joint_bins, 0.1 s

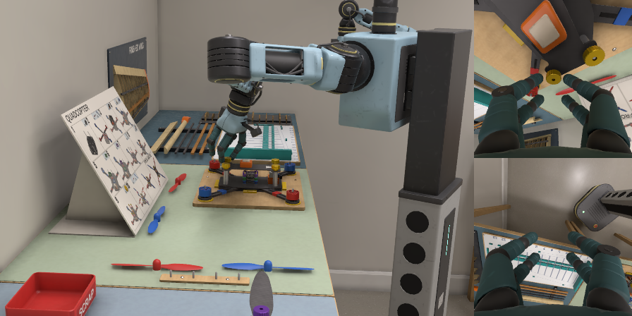R joints 116 98 -90 120 -80 114 70, 326 -423 254, 0 0 -100, -70 71 0, 42, tips 19 -29 131, 19 29 131, -19 29 131, -19 -29 131. L joints 105 62 -118 135 -116 67 162, 415 187 89, 35 -5 -93, 12 99 0, 27, tips 18 22 131, 19 -22 131, -19 -22 131, -19 21 131. Torso joints 723. Base. Camera -485 1550 509, 51 -82 -26, -84 -54 2

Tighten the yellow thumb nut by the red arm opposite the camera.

128 128 128 128 128 128 128 96 128 128 128 128 128 128 128 128 128 128 128 128 128 128 128 128 128 128 128 62 128 128 128 128 128 128 128 128 128 128 128 128 128 128 128 128
